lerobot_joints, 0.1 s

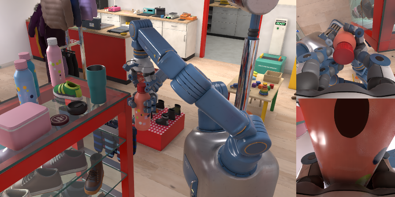R joints -99 -69 -84 141 -38 7 -134, 391 -56 1507, 43 90 -1, -90 43 0, 28, tips 0 -27 114, 15 24 115, -15 24 116. L joints -8 48 72 75 -50 107 -159, 380 -83 1587, 0 1 -100, 60 -80 -1, 32, tips 0 28 114, 10 -37 118, -28 -16 112. Torso joints 534. Camera 556 914 2033, -18 -88 -45, -98 20 0
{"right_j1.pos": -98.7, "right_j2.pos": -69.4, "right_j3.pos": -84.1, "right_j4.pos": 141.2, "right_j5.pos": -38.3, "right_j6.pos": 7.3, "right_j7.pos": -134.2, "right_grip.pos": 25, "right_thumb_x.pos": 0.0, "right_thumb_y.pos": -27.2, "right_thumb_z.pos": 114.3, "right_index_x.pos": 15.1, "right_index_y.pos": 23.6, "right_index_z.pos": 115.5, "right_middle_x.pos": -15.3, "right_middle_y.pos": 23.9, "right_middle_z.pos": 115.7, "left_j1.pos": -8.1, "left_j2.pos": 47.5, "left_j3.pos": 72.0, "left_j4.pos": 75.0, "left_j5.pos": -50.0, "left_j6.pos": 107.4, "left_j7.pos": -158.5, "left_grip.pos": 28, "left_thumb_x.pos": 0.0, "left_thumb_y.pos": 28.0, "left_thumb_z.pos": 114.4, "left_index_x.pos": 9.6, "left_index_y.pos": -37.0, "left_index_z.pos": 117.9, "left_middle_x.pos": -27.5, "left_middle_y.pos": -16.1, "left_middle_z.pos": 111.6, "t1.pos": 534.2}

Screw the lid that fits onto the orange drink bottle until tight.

{"right_j1.pos": -98.7, "right_j2.pos": -69.9, "right_j3.pos": -84.1, "right_j4.pos": 141.2, "right_j5.pos": -38.3, "right_j6.pos": 7.6, "right_j7.pos": -134.3, "right_grip.pos": 12, "right_thumb_x.pos": 0.0, "right_thumb_y.pos": -5.5, "right_thumb_z.pos": 101.6, "right_index_x.pos": 14.2, "right_index_y.pos": 10.5, "right_index_z.pos": 109.4, "right_middle_x.pos": -15.4, "right_middle_y.pos": 10.3, "right_middle_z.pos": 109.3, "left_j1.pos": -8.7, "left_j2.pos": 46.2, "left_j3.pos": 71.3, "left_j4.pos": 72.9, "left_j5.pos": -48.9, "left_j6.pos": 108.2, "left_j7.pos": -155.1, "left_grip.pos": 54, "left_thumb_x.pos": 0.0, "left_thumb_y.pos": 43.8, "left_thumb_z.pos": 115.3, "left_index_x.pos": 13.8, "left_index_y.pos": -44.3, "left_index_z.pos": 117.4, "left_middle_x.pos": -19.3, "left_middle_y.pos": -37.7, "left_middle_z.pos": 116.9, "t1.pos": 534.2}
